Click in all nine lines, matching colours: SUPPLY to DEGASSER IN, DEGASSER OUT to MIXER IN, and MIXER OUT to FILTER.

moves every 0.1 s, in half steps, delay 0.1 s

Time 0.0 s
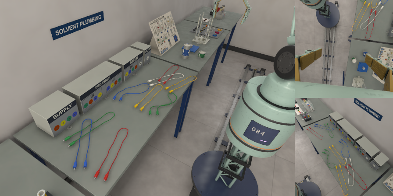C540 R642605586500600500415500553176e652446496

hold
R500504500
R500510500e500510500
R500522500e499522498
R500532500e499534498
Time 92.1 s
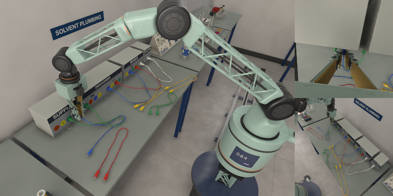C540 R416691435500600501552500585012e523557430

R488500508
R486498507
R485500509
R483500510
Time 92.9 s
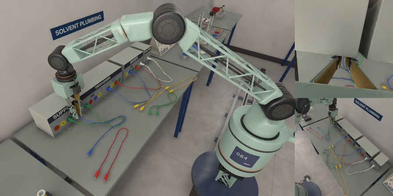C540 R412691437501600500552499585012e520562431

hold
R495500503
R500500500
R502500499
hold
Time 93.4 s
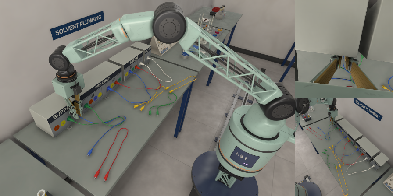C540 R412691437500600500552500585012e521560431

hold
R501500502500500500518
hold
hold
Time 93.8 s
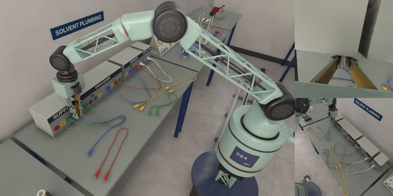C540 R413691438500600500552500585024e522560431

R501500497
hold
hold
hold
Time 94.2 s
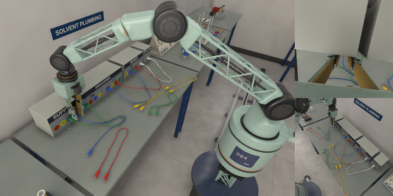C540 R413691437500600500552500585030e522560431

hold
R504496498
R510492493
R525480484
R539472475
R544470466500490500500
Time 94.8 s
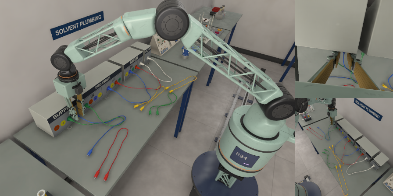C540 R417688435499600500552500585030e526553429

R541476461501478497500
R533488453501462497500
R524496447499448498500
R521504446499440498500
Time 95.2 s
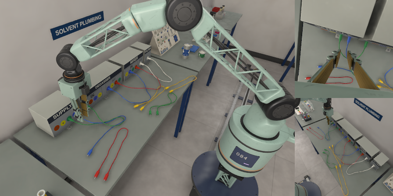C540 R425684425499600500532500595030e531546423

R520504444501436497500
R518506443501434497500
R518508443499434498500
R519506442499434498500
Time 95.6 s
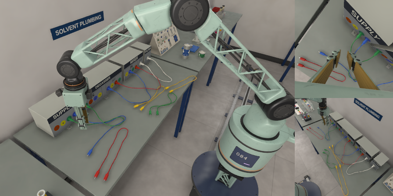C540 R429685413500600501483499598030e533544416

R520504444499436498500
R519506442499436498500
R518506445497436499500
R518506443497434499500
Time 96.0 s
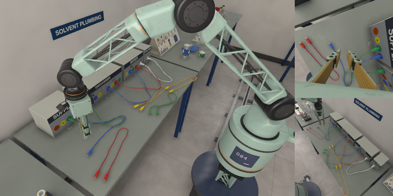C540 R433686400500600501437499578030e535542409

R518506445500436500500
R518504449500444500500
R514502460497454499500
R507504477497470499500
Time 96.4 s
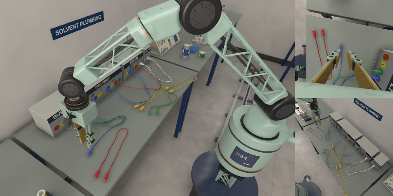C540 R437687388500600501409499541030e537541403

R504502489499486498500
R502500495
R501500497498500501500
hold
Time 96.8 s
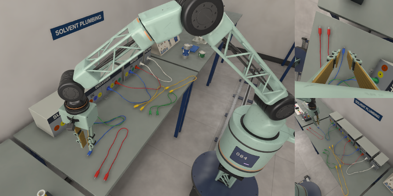C540 R438688386500600500405500532030e537541403

hold
hold
R502510504
R503520507
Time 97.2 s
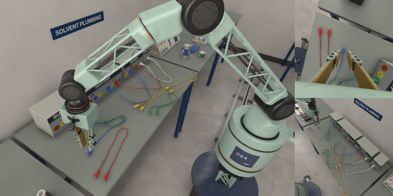C540 R438688386500600500405500532030e537541403

R505536511
R505544511
R502548510
R503540505
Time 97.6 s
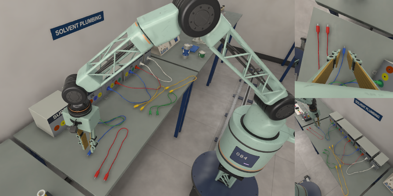C540 R439696388500600500405500532030e534544404

R501526502
R500514500
hold
hold
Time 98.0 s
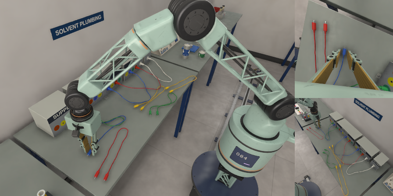C540 R439701389500600500405500532030e533546404

R500500500500500500470
hold
hold
hold
hold
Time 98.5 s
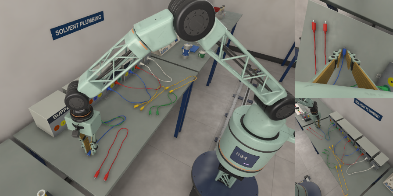C540 R439701389500600500405500532013e533546404

hold
hold
hold
R500492500
R500482500
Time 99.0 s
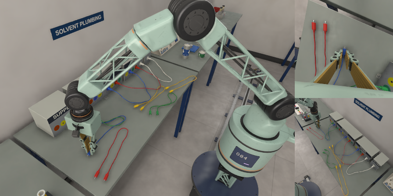C540 R439701389500600500405500532012e533546404

R500460500
R500442504500502500500
R503432516501512497500
R502438532501522497500
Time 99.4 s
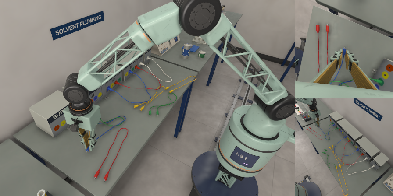C540 R439689390499600500407499536012e538540405

R503460558499538498500
R506478583499556498500
R508494598499564498500
R509500604502568499500
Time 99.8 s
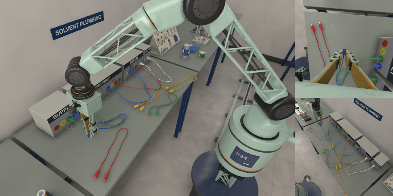C540 R441683407500600499427501568012e540536415

R505500606502568499500
R507498605502570499500
R507500605504570498500
R507500605504568498500
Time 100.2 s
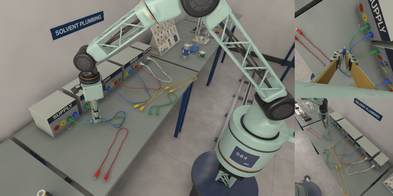C540 R442683430500600499473501596012e541534428

R506500603502568499500
R508500602503568501500
R507500600504566500500
R506500597504564498500
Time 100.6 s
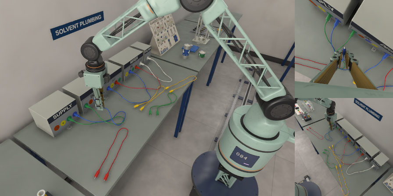C540 R444683453500600499525501597012e542534440

R499508582502552499500
R489518562502536499500
R477528541503518501500
R471534527503506501500
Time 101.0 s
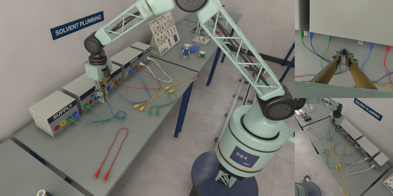C540 R442687467501600499552501585012e539539448

R476526515
R488516508
R495504503
hold
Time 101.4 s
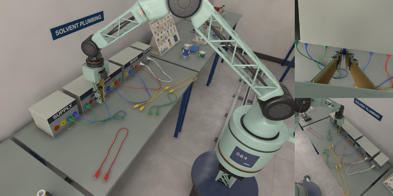C540 R438691470500600499552500585012e536543450

hold
R500500500
hold
hold
R496500502
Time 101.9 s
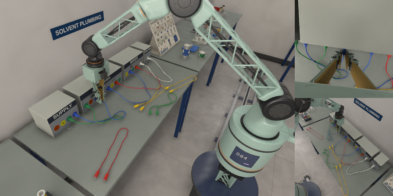C540 R438691470500600500552500585012e536543450

R491498504
R490500507
R488500508
R486502509
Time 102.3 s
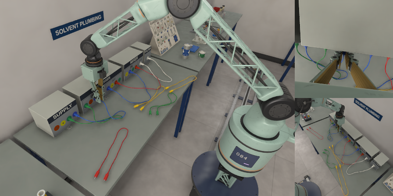C540 R436691471500600499552500585012e535545450

R486500509
R485500509
R481500511
hold
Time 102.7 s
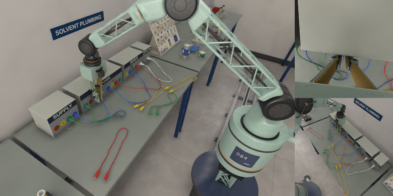C540 R434691472502600499552500585012e533548451

hold
R495500503
R501500497
hold
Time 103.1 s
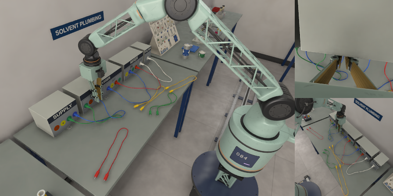C540 R434691472500600499552500585012e534546451

hold
hold
R502500499500500500518
hold
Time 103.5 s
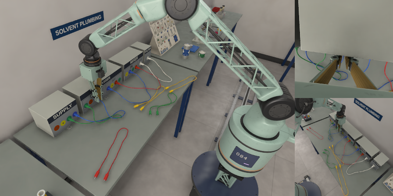C540 R434691472500600500552500585013e534546451

hold
hold
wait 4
R504496498
R511490495
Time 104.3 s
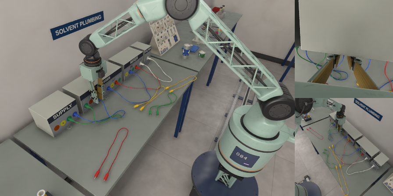C540 R435691472500600500552500585030e534546451

R525480484
R540474477500498500500
R551472476502490499500
R558476482502478499500
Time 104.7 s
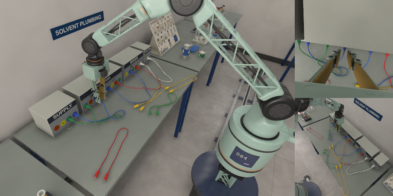C540 R441686468499600500551500586030e541537448

R563488493499460498500
R565498503499448498500
R566506509498440496500
R566504509500434496500
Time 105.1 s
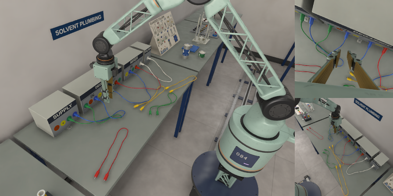C540 R455684467499600500521500598030e550528447

R567506511501432497500
R569506510499434498500
R569506510501434497500
R567508511501434497500
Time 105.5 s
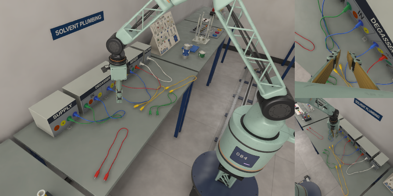C540 R470686469498600500469500595030e558521449

R568506508500434496500
R566506509500436496500
R559506508501444497500
R548504508501454497500
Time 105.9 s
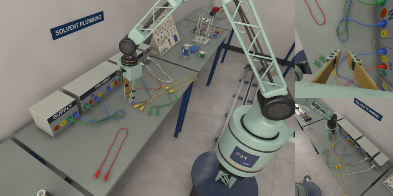C540 R485687471499600500427499569030e565516450

R529502504501470497500
R513502500501486497500
R504500500501496497500
R503500501
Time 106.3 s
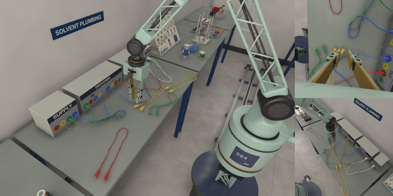C540 R491688472499600500415499553030e567515450

R500502500499500498500
hold
R500500500
hold
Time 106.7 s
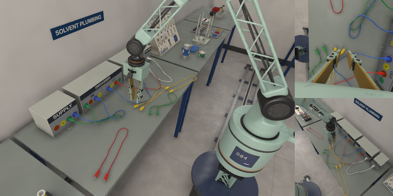C540 R491688472500600500415500553030e566515450

R500500500500500500494
R500504500500504500500
R503508501500510500500
R504514503500516500500
R504518503500522500500
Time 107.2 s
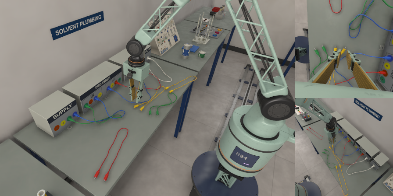C540 R491689472500600500418500557024e566516451

R504522505500524500500
R506522504500526500500
R506520504500526500500
R506520504500524500500
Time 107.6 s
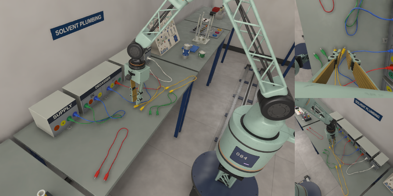C540 R492694473500600500431500572024e563518452

R506522504500524500500
R504522503500522500500
R503520501500516500500
R503516501500508500500
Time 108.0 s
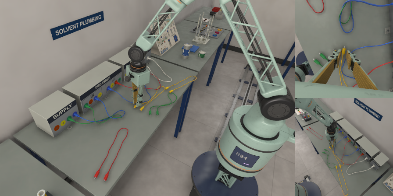C540 R493698474500600500444500583024e561520453

R501510502
hold
R500502500
R500500500501500502476
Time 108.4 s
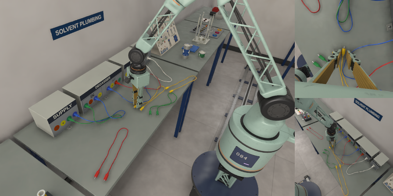C540 R493700474500600500446500584024e560521454

hold
hold
hold
hold
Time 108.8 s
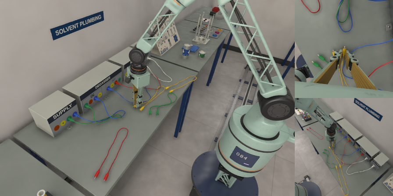C540 R493700474499600500446500584012e560520454

hold
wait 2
R500494500
R500484500
R500464500
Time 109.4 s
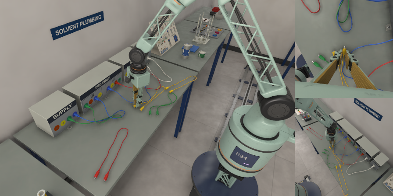C540 R493699474499600500446500584012e561519453

R498448501499502498500
R491438500499508498500
R476442500499518498500
R455458499499532498500
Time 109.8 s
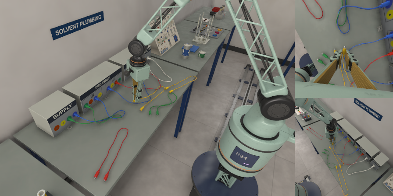C540 R491686474500600500452500588012e567514451

R434476500500548500500
R419492501500558500500
R410500500501564502500
R408504501501566502500
